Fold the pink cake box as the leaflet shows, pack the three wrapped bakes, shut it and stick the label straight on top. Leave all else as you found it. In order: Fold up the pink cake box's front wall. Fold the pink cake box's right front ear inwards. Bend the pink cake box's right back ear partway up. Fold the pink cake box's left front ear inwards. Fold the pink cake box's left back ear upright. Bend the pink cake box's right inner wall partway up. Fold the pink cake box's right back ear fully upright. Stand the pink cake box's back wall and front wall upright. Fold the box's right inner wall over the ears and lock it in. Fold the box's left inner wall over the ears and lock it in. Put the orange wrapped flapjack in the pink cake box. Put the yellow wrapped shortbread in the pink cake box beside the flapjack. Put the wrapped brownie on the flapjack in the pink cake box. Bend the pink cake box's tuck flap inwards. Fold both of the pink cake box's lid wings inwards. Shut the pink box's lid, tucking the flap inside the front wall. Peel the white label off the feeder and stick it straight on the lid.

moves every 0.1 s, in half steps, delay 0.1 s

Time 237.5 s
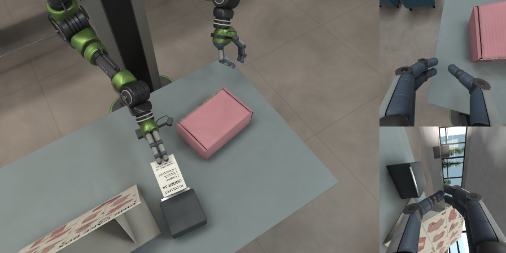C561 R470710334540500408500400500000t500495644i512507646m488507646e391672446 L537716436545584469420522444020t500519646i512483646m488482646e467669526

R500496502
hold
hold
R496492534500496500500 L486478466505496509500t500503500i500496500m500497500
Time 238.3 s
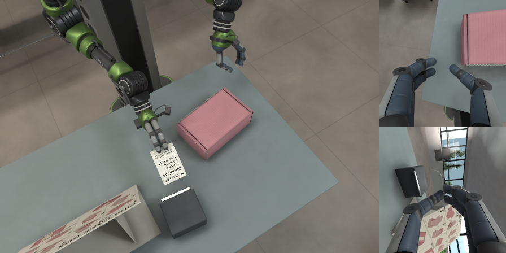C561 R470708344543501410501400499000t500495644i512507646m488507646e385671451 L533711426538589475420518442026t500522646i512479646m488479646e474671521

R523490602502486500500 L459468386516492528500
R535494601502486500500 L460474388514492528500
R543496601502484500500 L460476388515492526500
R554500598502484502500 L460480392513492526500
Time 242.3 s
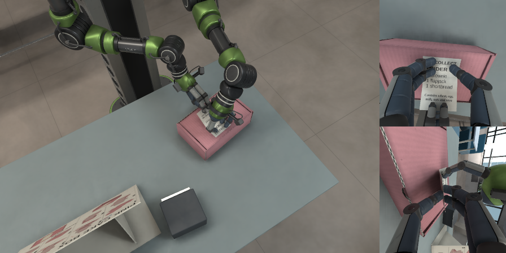C561 R505721387557550435533413463000t500495644i512507646m488507646e395673438 L518727371500600499425500434025t500521645i512479646m488479647e501660463

Rt500497500i500503500m500503500 Lt500502501
Rt500496500i500504500m500504500
Rt500492501i500506500m500506500
Rt500491501 Lt500503501
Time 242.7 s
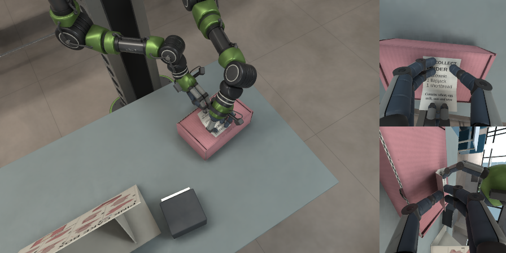C561 R505721386557550435533413463002t500491644i512510646m488510646e396673438 L518727371500600499425500434025t500522645i512479646m488479647e501660463

R500500500t500491501m500504500 Li500500501
Rt500493500 Li500500501
Rt500495500i500501500 Li500499502
hold
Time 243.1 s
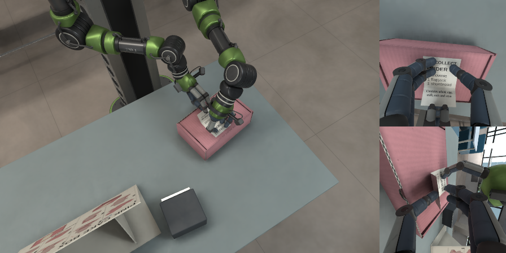C561 R505721386557550435533413463016t500482645i512514646m488515646e396673438 L518727371500600499425500434025t500522645i512479646m488479647e501660463

Rt500499501
Rt500501501 Lm500499500
Rt500502501
Rt500502500 Lt500503502
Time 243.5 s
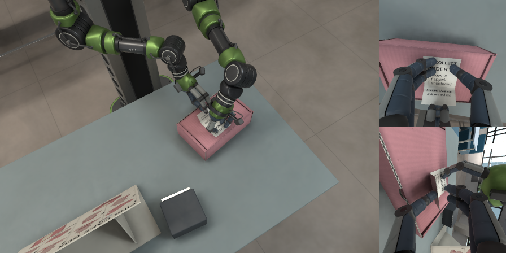C561 R506721386557550435533413463017t500480646i512515646m488515646e396673438 L518727371501600499425500434025t500522645i512480646m488479647e501660463

Rt500503500
R500500500 Li500498502
hold
Rt500502499 Lt500504501
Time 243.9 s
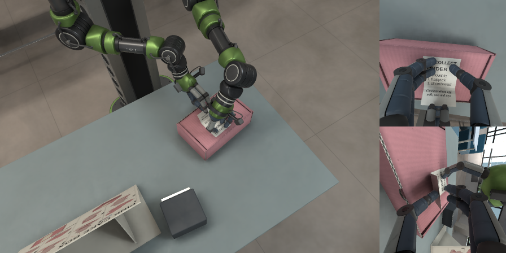C561 R505721386557550435533413463015t500483646i512515646m488515646e396673438 L518727371500600499425500434025t500521646i512479647m488479647e501660463

hold
hold
hold
Li500497501
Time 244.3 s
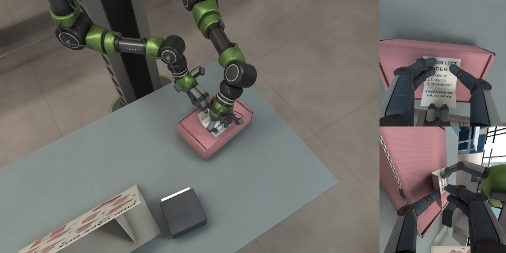C561 R506721386557550435533413463013t500485645i512515646m488515646e396673438 L518727371500600499425500434026t500522646i512480647m488479647e501660463

R498500502
R495500505
R491500509t500499500
R488500513t500499501 Lt500505501
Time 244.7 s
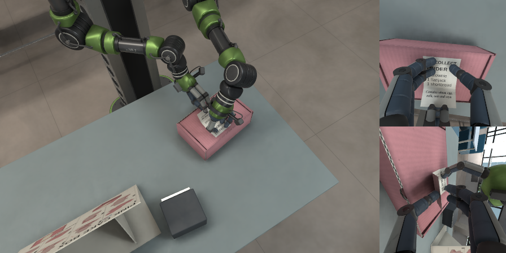C561 R505721387557550435533413463013t500485645i512515646m488515646e396673438 L518727371500600499425500434025t500521646i512479646m488479647e501660463

R488500513
R488500513
R488500513 Lt500505501
hold
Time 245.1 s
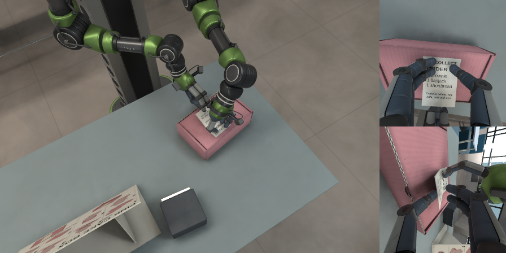C561 R504721388557550435533413463016t500482647i512515646m488515646e394673438 L518727371500600499425500434026t500522645i512479646m488479647e501660463

Rt500503498 Li500497502
Rt500504498 Lt500505501
Li500496502
Rt500504497
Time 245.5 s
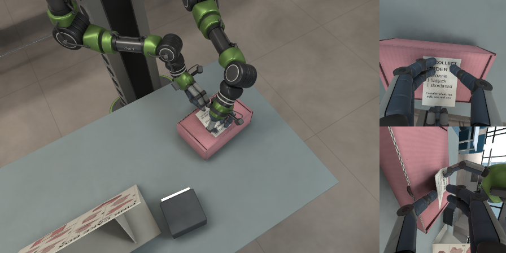C561 R503721389557549435533413463016t500482647i512515646m488515646e393672438 L518727371500600499425500434026t500522645i512480646m488479646e501660463

Rt500504497
Rt500504497
Rt500500498i500503500m500503500 Lt500501500i500498501m500501500
R495498507t500498499 Lt500495499i500502500m500503499
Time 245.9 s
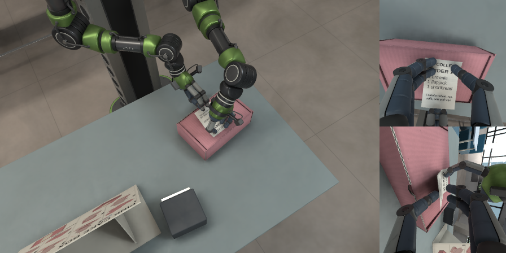C561 R503721389557550435533413463013t500485644i512515646m488515646e393672439 L518727371500600499425500434028t500525645i512480646m488479646e501660463

R490498513t500497500 L499514506t500491498i500505499m500506499
R485500518 Lt500490497i500506498m500507498
R481498524498500498500t500500501
R469490532489500490500t500499501i500501500 Lt500497500i500503500m500502500
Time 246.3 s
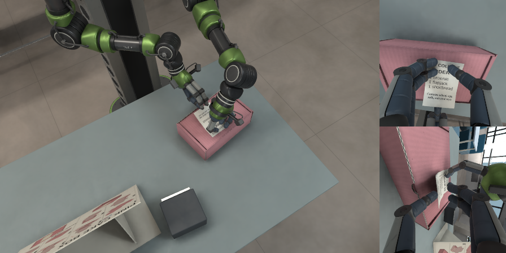C561 R502721391557550435533413463019t500482644i512517646m488518646e392672439 L518727371500600500425500434016t500517643i512483645m488484645e501660463

R458478545477500479500t500499501 L496508503t500501501i500500501m500499501
R451454552466500469500 L496494503t500503502i500499502m500497502
R447434547462500465500 L493482505t500504502i500498502
R438430508471498474500 L481478520t500504502i500497502m500496501
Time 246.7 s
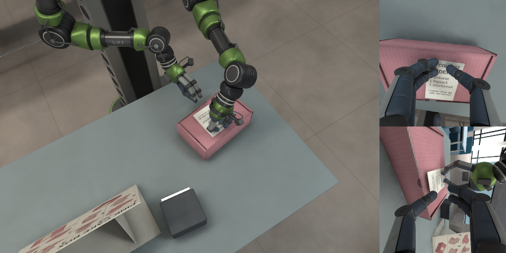C561 R495716397562535429523406474020t500481645i512518646m488518646e382671439 L518727372500600500425500434016t500516644i512483645m488484645e501660463

R428438462486498486500 L471482533t500505502i500496501m500496501
R417450424498500498500 L473504533t500504501
R417456414504500503500 L483522522
R438470435 L493526509
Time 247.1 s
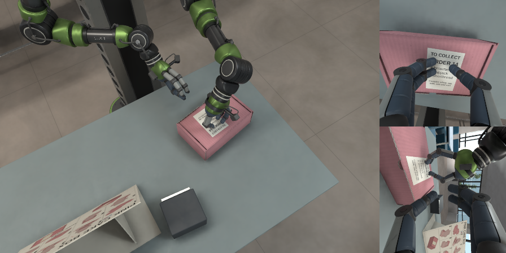C561 R484706392564524427516403482020t500481645i512518646m488518646e367667440 L515726375500600500425500434025t500521646i512480646m488480647e499662468

R467482463 L497514504m500499500
L500498502
L497486506
R500500500 L483482522
